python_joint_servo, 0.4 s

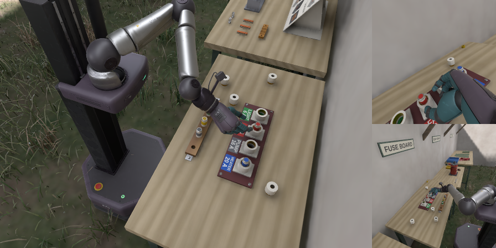R joints -59 81 -78 123 154 56 -23, 598 18 83, 62 51 -60, 63 -77 0, 23, tips 15 20 124, 16 73 125, 6 43 74, -10 39 65, -21 39 59. Torso joints 656. Base. Camera 618 -614 848, -23 57 -79, 93 37 0
arm.servo_j([-1.026, 1.409, -1.363, 2.154, 2.685, 0.985, -0.409])
arm.gripper.move(0.023)
arm.move_thumb(0.015, 0.020, 0.124)
arm.move_index(0.016, 0.073, 0.125)
arm.move_middle(0.006, 0.043, 0.074)
arm.move_ring(-0.010, 0.039, 0.065)
arm.move_little(-0.021, 0.039, 0.059)
torso.move(0.656)
base.move(0.000, 0.000, 0.000)

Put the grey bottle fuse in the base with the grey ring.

arm.servo_j([-0.741, 1.447, -1.390, 2.348, 2.644, 1.654, -0.714])
arm.move_index(0.015, 0.073, 0.125)
arm.move_ring(-0.010, 0.040, 0.065)
arm.move_little(-0.021, 0.040, 0.059)
torso.move(0.655)
